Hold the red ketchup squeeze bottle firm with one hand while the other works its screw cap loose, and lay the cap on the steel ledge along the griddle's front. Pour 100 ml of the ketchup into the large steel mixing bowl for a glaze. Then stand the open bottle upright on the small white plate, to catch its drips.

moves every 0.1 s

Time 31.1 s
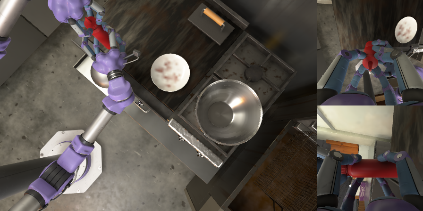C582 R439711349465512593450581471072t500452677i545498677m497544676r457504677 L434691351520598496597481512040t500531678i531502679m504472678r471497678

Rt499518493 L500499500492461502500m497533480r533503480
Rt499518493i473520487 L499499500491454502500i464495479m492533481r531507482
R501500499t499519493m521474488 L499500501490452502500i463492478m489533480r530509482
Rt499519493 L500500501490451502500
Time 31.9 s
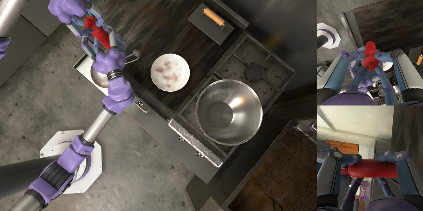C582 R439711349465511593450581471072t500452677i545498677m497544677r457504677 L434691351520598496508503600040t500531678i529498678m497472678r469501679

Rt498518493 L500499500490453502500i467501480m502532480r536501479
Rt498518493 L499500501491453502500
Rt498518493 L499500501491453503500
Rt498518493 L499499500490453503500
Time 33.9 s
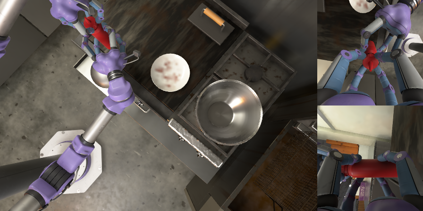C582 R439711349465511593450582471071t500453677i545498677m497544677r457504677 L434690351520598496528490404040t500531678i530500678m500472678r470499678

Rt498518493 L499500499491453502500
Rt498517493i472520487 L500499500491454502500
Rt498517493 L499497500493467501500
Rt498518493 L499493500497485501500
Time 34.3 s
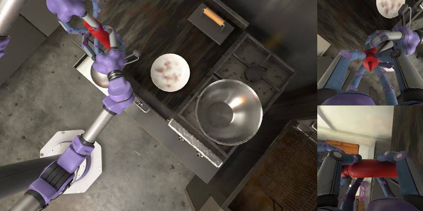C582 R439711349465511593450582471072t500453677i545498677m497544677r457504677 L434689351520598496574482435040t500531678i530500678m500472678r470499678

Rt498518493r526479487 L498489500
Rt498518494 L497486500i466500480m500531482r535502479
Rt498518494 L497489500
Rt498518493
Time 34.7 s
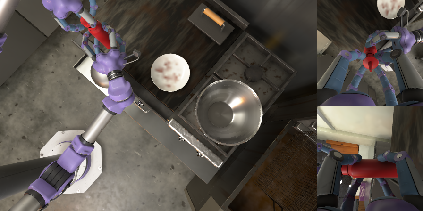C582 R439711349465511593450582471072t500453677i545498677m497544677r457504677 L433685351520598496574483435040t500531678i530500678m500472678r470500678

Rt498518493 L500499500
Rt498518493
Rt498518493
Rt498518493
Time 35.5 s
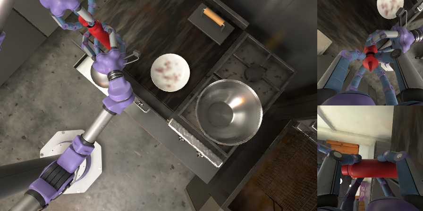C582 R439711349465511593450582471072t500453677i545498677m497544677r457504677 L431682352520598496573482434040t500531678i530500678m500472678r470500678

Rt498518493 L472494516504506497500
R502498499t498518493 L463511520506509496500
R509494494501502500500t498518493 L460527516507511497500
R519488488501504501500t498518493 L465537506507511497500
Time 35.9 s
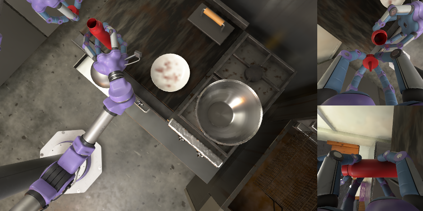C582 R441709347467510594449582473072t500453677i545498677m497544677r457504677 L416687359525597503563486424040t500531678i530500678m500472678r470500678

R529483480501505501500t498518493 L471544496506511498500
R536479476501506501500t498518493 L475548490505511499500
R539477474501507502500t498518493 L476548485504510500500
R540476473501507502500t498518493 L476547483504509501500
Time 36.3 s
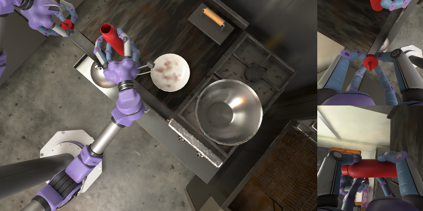C582 R457700338475509596445580478072t500453677i545498677m497544677r457504677 L406706355529596506551490414040t500531678i530500678m500472678r470500678

R540476473501507501500t498518493 L475546483504510501500
R541476473501507501500t498518493 L474546482504510500500
R540476474502507502500t498518493 L473545481504510500500
R541476474502507502500t498518493 L473544481504509500500
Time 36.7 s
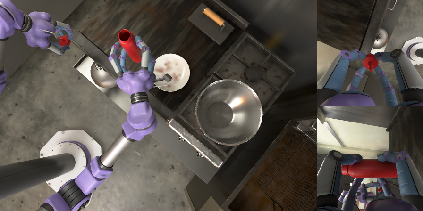C582 R474690326484507599441579485072t500453677i545498677m497544677r457504677 L395725347530595508538496407040t500531678i530500678m500472678r470500678

R542478473501508501500t498518493 L473542481503509501500
R542480472501508501500t498518493m521473487 L473543481503509501500
R542483472502508501500t498518493 L475544482503510501500
R544486471502508501500t498518493 L479547485503510501500
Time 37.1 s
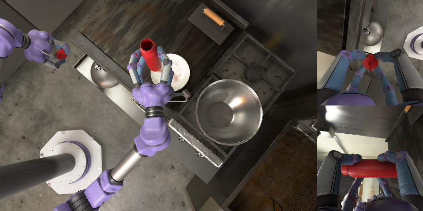C582 R493682314495505600438578493072t500453677i545498677m497544677r457504677 L384744339531595509524501403040t500531678i530500678m500472678r470500678

R545489471501508502500t498518493 L485550491503509502500
R545492471501508502500t498518493 L492553496503508502500
R545496471501508502500t498518493 L496554498503508502500
R545499471502508501500t498518493 L497554499503507502500
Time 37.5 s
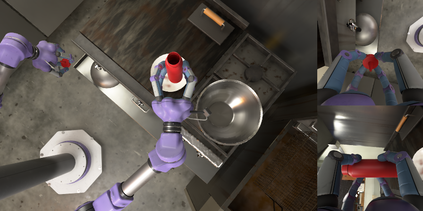C582 R512680302506504600436577501072t500453677i545498677m497544677r457504677 L380766338529595509512506401040t500531678i530500678m500472678r470500678

R545500470502508501500t498518493 L498553500503507502500t500475486i466501480m501530483r535503479
R545501470501509502500t498518493 L499552500503507502500
R545501471501509502500t498518494 L499547499504506502500
R545501471501508502500t498518494 L498540499504505501500
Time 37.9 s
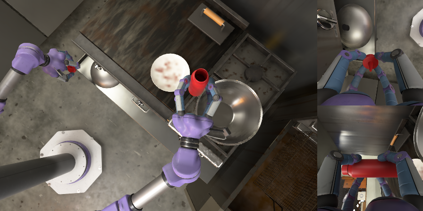C582 R529680291516503599435575509072t500453677i545498677m497544677r457504677 L380785337527596510503509400040t500531678i530500678m500472678r470500678

R545501471501508501500t498518493 L499532499503504500500
R545501470501509501500t498518493 L499523500502503500500
R545501470501509502500t498518493 L500512499
R545501471501508502500t498518493
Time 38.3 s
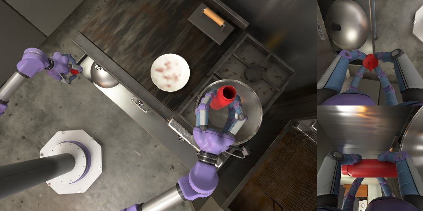C582 R551681277529502596434573518072t500453677i545498677m497544677r457504677 L379795337527595511498512401040t500531678i530500678m500472678r470500678

R545501472501508501500t498518493 L500500500500500500500
R543501472501508501500t498518493
R539501475501508502500t498518493
R534501478501507502500t498518493
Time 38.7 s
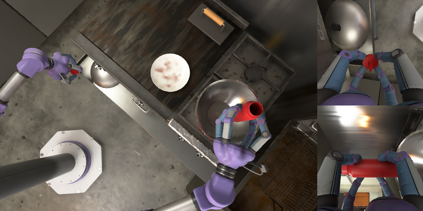C582 R569681265538501592435571527072t500453677i545498677m497544677r457504677 L379795337527596511498512401040t500531678i530500678m500472678r470500678

R527501483501505501500t498518493
R519500488500504501500t498518493
R510499494t498518493
Rt498518493
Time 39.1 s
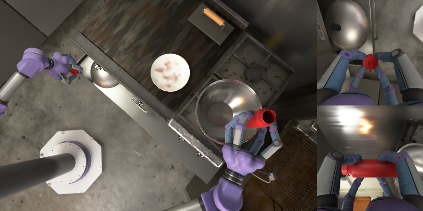C582 R576681261542501591435570530072t500453677i545498677m497544677r457504677 L379795337527596511498512401040t500531678i530500678m500472678r470500678

Rt498518493
Rt498518493
Rt498517493
Rt498517493
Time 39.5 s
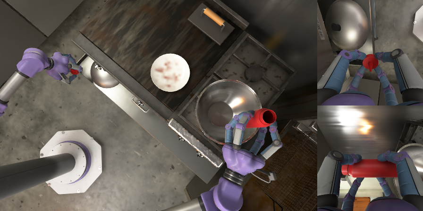C582 R576681261542501591435570530072t500453677i545498677m497544677r457504677 L379795337527596511498512401040t500531678i530500678m500472678r470500678

Rt498517493
Rt498517494 L504505501
R500500500t498517494 L510513502
Rt498517494 L513517503501500500500
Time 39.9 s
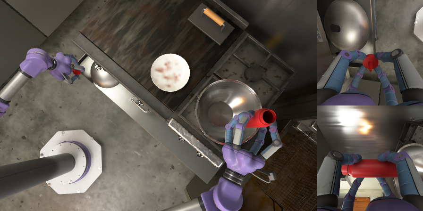C582 R576682261542501591435570530072t500453677i545498677m497544677r457504677 L382799338527596511498512401040t500531678i530500678m500472678r470500678

Rt498517494 L513517504
Rt498518494 L511515503
Rt498518494 L509514502
Rt498518494 L506512502
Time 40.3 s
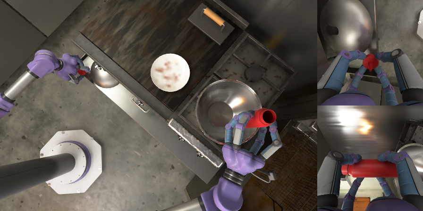C582 R576682261542501591435570530072t500452677i545498677m497544677r457504677 L386805339527596512498513401040t500531678i530500678m500472678r470500678

Rt498518493 L504512501
Rt498518493 L504510501
Rt498518493 L503507501
Rt498518493 L502504501
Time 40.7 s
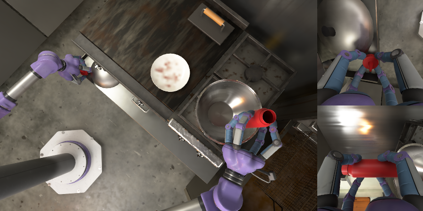C582 R576682261542501591435570530072t500453677i545498677m497544677r457504677 L388809340527595512498513401040t500531678i530500678m500472678r470500678

Rt498518493
Rt498518493 L499502500500501499500
Rt498517493
Rt498517493 L499502500500500500500
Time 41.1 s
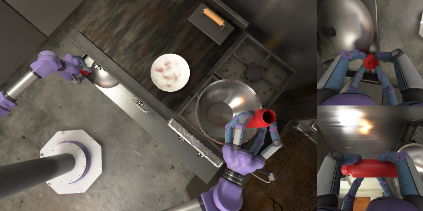C582 R576681261542501591435570530072t500453677i545498677m497544677r457504677 L388809340528595512498513401040t500531678i530500678m500472678r470500678

Rt498517494
Rt498517494
Rt498517494 Lt500483492i477501489m501520491r524502488
R500500499t498517494 Lt500496498i494500498m500505498r506501498
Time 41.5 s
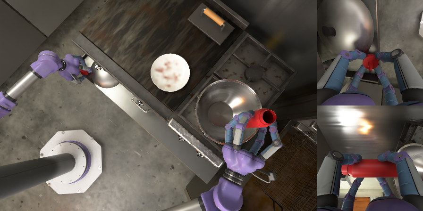C582 R576682261542501591435570530072t500452677i545498677m497544677r457504677 L388809340528595512498513401040t500531678i531500679m500472678r470500678

R501500498t498518494 Lt500502500i501500500m500499500r499500500
R501500498t498518494 Lt500504500i503500499m500497499r496500500
R501500499499500499500t498518494 Lt500505500i506500499m499493500r493500500
R501500499497500496500t498518493 L499502499t500506500i506500499m499491500r491500501
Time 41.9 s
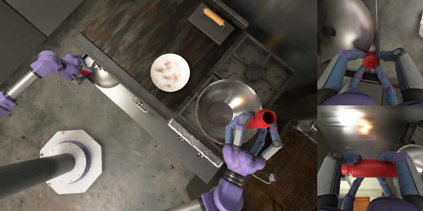C582 R577682260542501591436571529072t500453677i545498677m497544677r457504677 L388809340528595512498513401050t500537678i536500678m500467678r469500677

R502500499494500493500t498518493 Lt500503501r490500502
R503500498491500489500t498518493 Lt500500501i502500501m500496501r489500503
R504500497489500486500t498518493 L499499500i501500501r490501503
R505501497488500485500t498518493 L498491499r489501503
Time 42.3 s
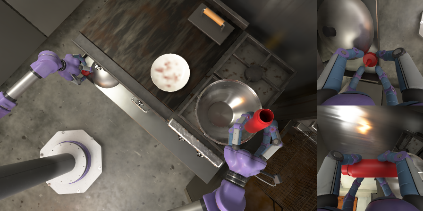C582 R578683259543506590450584518072t500453677i545498677m497544677r457504677 L388808340528595512498513401057t500538679i539500679m500461679r462500678

R505501497488500486500t498517493 L496481498r491501503
R505501497487500486500t498517493 L491468495r498500501
R505501497487500485500t498517494 L484461492t500501500i499500500r504500500
R504501497488500485500t498517494 L474461490r506500499
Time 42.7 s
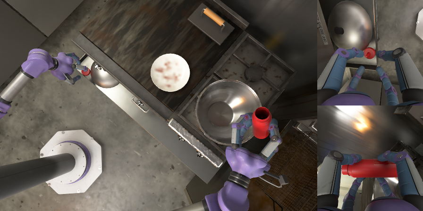C582 R580683258545513589466594503072t500453677i545498677m497544677r457504677 L384797338528595513498514401057t500538679i539500679m500461679r457500680

R504502497488501486500t500521493i468502487m503469487r530496487 L468465490
R505503496488501486500 L468470490
R506504496487500485500 L471475492
R508506495487500485500t500521493i470505487m505469487r531494487 L476480494
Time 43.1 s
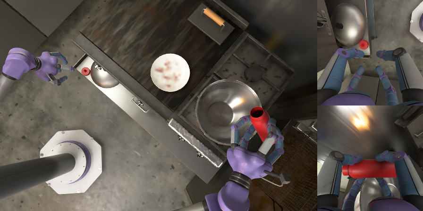C582 R583686256549519585490598484068t500455677i542494676m494542677r457507676 L370783334528595513498514401058t500539679i538500679m500461679r461500679

R508507495488500485500 L482486496
R508508495488500485500 L491493498
R507507495487500485500t500521492i470506487m506468486r532492486
R507507495487501485500 L500500500
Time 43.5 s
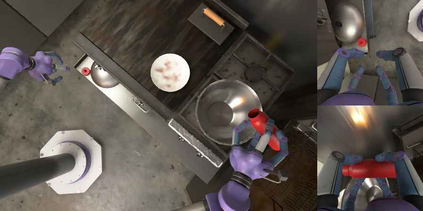C582 R586689254553523582508594468067t500456677i541494676m494543677r458508677 L367780333528595512498513401058t500539679i538500679m500461679r461500679

R507507495488501486500
R505506496491500489500
R503503497494500493500
R502501498497500496500
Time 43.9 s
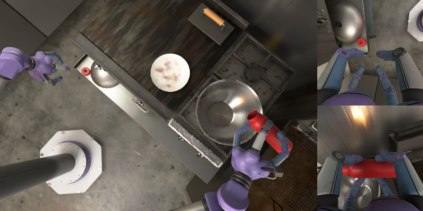C582 R588691252557525578523586455067t500456677i540493676m494542677r458508677 L367780333528595512498513401058t500539679i538500679m500461679r461500679

hold
R500500500
hold
hold
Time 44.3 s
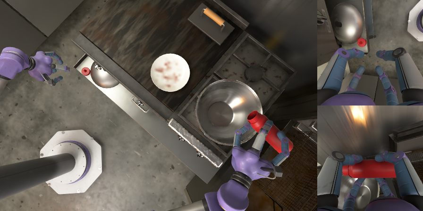C582 R589692252557525578524586455067t500456677i540493676m494542677r458509677 L367780333528595512498513401058t500539679i538500679m500461679r461500679

R494502505496501496500
R488504510493501493500
R489504509
R496500503499500498500
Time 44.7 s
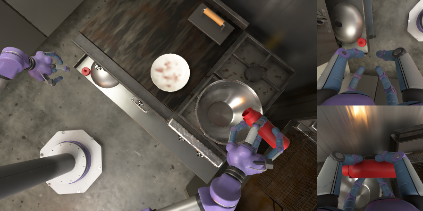C582 R585693255559526576528582450067t500456677i540493676m493542677r458509677 L367780333528595512498513401058t500539679i538500679m500461679r461500679

R500499499500500499500
R500499499
hold
hold
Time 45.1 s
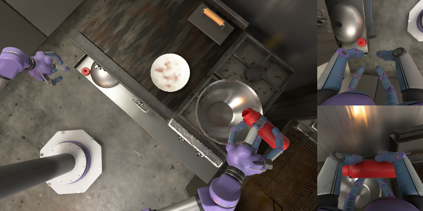C582 R585693255560526576529582450067t500456677i540493676m493542677r458509677 L367780333528595512498513401058t500539679i538500679m500461679r461500679

hold
R493499506497500496500
R488499511494500493500
R489499509495500494500
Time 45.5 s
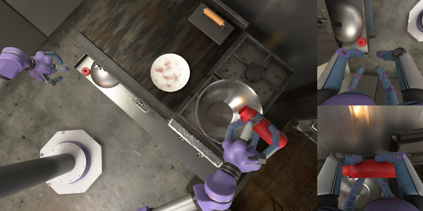C582 R583693257561526575533578447067t500456677i540493676m493542677r458509677 L367780333528595512498513401058t500539679i538500679m500461679r461500679

hold
hold
R500499500
hold
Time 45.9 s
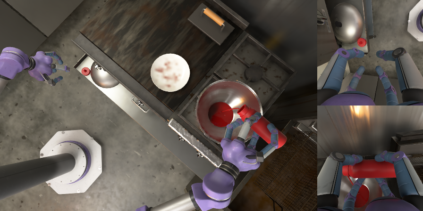C582 R582693258561526575534576445066t500456677i540493676m493542677r458509677 L367780333528595512498513401058t500539679i538500679m500461679r461500679

hold
hold
R496499504498500498500
R492499507496500495500
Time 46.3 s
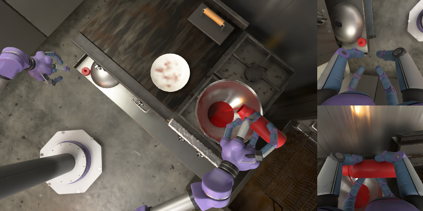C582 R581693258562526574535575445066t500456677i540493676m494542677r458509677 L367780333528595512498513401058t500539679i538500679m500461679r461500679

R493500506
hold
hold
R499499500
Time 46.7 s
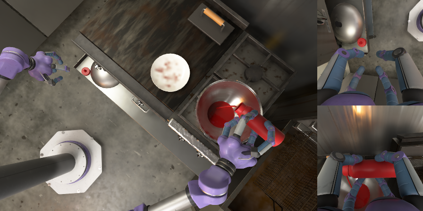C582 R580693260563526574537573443066t500456677i540493676m494542677r458509677 L367780333528595512498513401058t500539679i538500679m500461679r461500679

hold
hold
hold
hold
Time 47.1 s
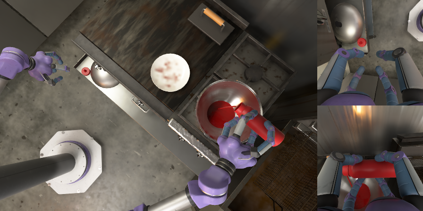C582 R579693260562526574537573443066t500456677i540493676m494542677r458509677 L367780333528595512498513401058t500539679i538500679m500461679r461500679

R499499501499500499500
R497499502498500498500
hold
R499500501
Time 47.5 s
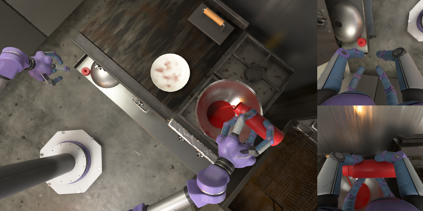C582 R579693260563526573539571442066t500456677i540492676m494542677r458509677 L367780333528595512498513401058t500539679i538500679m500461679r461500679

hold
hold
hold
hold
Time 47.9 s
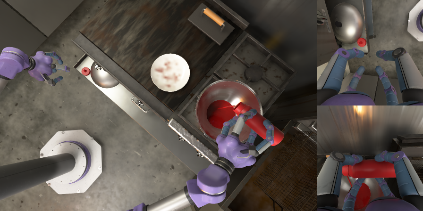C582 R579693260563526573539571442066t500456677i540492676m494542677r458509677 L367780333528595512498513401058t500539679i538500679m500461679r461500679

hold
R500500499
hold
hold
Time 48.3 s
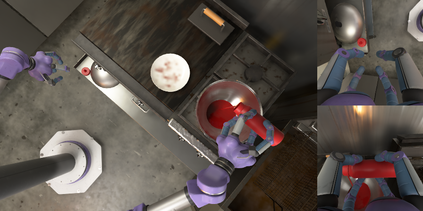C582 R579693260563526573539571442066t500456677i540492676m494542677r458509677 L367780333528595512498513401058t500539679i538500679m500461679r461500679

hold
hold
hold
hold
